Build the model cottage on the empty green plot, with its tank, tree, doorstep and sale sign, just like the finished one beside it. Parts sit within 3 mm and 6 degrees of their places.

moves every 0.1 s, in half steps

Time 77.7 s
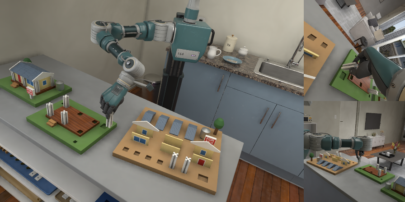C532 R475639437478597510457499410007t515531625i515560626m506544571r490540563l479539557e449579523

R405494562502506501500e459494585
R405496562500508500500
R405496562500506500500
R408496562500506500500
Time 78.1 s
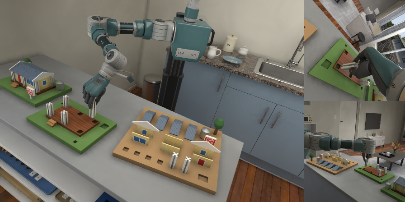C532 R454639450479597511453499412007t515531625i515560626m506544571r490540563l479539557e442579541

R423500551
R443506539502504501500
R468510523
R488514511
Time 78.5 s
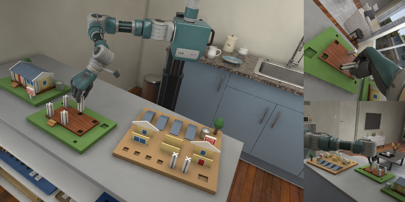C532 R441639458479597512450500413007t515531625i515560626m506544571r490540563l479539557e439579552

R499512504500500500500
R502508501
hold
hold
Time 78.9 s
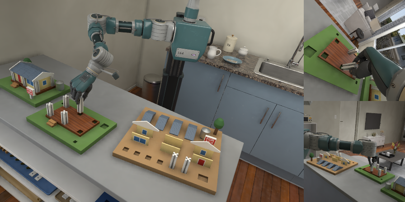C532 R441642458479597512450500413007t515531625i515560626m506544571r490540563l479539557e439579552

R503498503
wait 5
R503500503
R500504503497500500500
R500508503496502499500
R500510503
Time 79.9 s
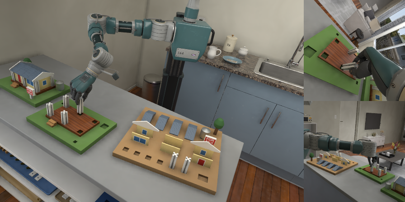C532 R440643458479597511450499414007t515531625i515560626m506544571r490540563l479539557e439579553

R502510501
R502510501
R502510501
R502510501
